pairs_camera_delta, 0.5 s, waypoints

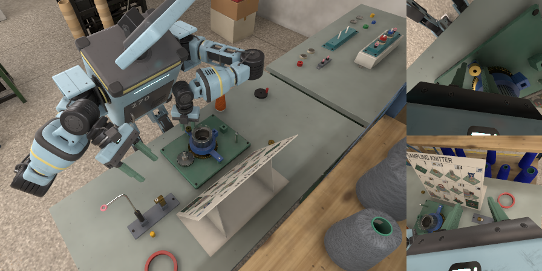R -155 87 672, 68 64 37, -39 74 -55, 60. L -67 -32 1091, 5 62 79, 99 10 -14, 34. Base. Camera 1750, -4 -62 -78

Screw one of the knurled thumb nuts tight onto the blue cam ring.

R: position x=+0 y=+0 z=+0 | L: position x=+0 y=+1 z=+1 rotation rx=-2.7 ry=-36.8 rz=-46.8 | base forward=+0 left=+0 turn_left=+0.0
